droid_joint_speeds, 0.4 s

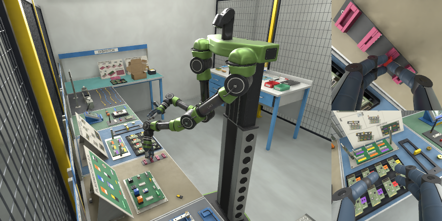R joints 55 -14 119 64 -95 39, 439 -429 1073, 80 -18 -57, -23 -97 0, 30, tips 0 -24 145, 12 23 146, -12 23 146. L joints -46 38 36 -36 -84 -77, 507 -148 892, -9 -1 -100, 62 78 -7, 0, tips 0 10 144, 12 -7 146, -12 -6 146. Torso joints 780. Base. Camera 701 1094 1866, -23 -87 -43, -96 28 -5

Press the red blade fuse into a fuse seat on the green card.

[0.00, 0.00, 0.00, 0.00, 0.00, 0.00, 0.76, 0.000, 0.000, 0.000, 0.000, 0.000, 0.000, 0.000, 0.000, 0.000, 0.00, -0.05, 0.15, 0.00, -0.08, -0.05, 1.00, 0.000, -0.028, -0.016, 0.000, 0.027, -0.014, 0.000, 0.024, -0.012, 0.000, 0.000, 0.000, 0.000]
